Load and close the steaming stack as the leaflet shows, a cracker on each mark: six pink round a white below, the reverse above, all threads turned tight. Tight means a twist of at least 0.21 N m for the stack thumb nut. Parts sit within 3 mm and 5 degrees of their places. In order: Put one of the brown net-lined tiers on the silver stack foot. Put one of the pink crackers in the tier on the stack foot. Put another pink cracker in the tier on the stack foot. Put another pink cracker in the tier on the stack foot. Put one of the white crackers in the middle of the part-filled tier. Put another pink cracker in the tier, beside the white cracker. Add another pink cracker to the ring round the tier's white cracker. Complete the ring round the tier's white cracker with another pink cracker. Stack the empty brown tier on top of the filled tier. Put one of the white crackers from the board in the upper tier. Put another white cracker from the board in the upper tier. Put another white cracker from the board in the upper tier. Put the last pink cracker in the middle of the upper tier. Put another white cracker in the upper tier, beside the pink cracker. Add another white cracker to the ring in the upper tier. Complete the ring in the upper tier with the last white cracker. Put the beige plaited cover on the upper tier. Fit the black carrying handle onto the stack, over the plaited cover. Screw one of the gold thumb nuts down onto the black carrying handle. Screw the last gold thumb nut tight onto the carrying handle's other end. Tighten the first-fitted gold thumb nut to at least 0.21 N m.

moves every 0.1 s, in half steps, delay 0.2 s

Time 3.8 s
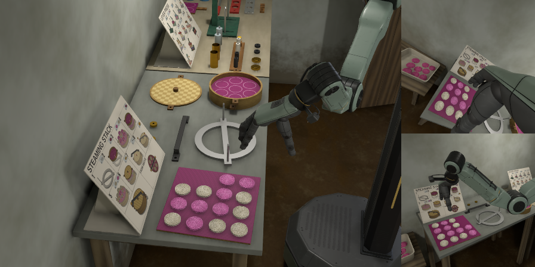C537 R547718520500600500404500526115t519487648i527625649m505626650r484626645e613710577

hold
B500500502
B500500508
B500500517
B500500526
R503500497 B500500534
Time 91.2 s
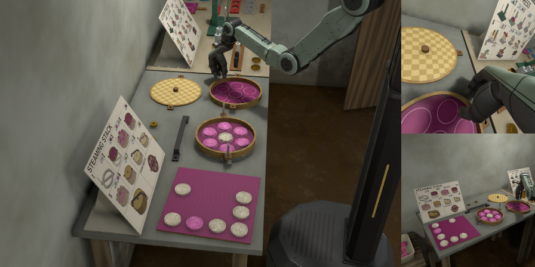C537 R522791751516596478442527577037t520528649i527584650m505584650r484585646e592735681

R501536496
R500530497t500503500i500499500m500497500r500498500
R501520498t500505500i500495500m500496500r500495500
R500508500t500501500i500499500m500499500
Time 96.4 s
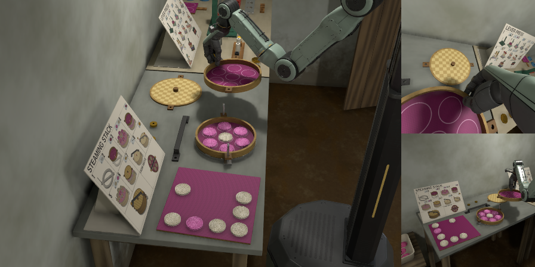C537 R516760720521595476438532572002t521554647i527575649m505574649r485568643e587737672

R479500387496494499500t501527486
R479504390498494499500
R479510390498492499500
R478514391498492499500
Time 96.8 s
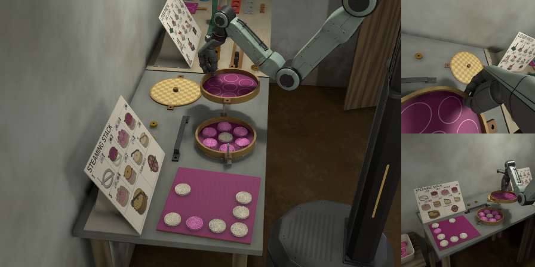C537 R510760692523595477435532569002t521554647i527575649m505574649r485568643e587741658

R479520393497494497500
R480530398496494499500
R481544410497494500500
R488554433
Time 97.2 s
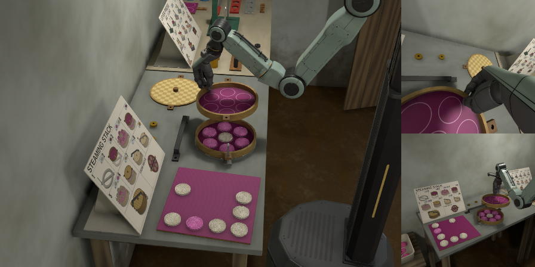C537 R506763672524594478432533566002t521554647i527575649m505574649r485568643e587743651

R493554464
R497540487
R501518498
hold
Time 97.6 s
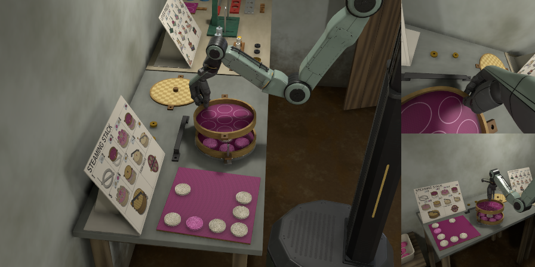C537 R504774659525594478431533564002t521554647i527575649m505574649r485568643e591745644

hold
hold
R502504501497496503500
R502510501498492506500
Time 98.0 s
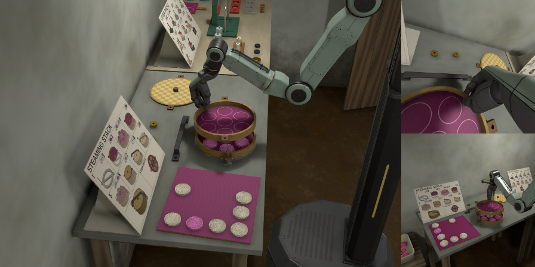C537 R504776659524594478430533564002t521554647i527575649m505574649r485568643e592746644

R502512501498492506500
R502510501499494504500
R502510501
R501510498500498500500
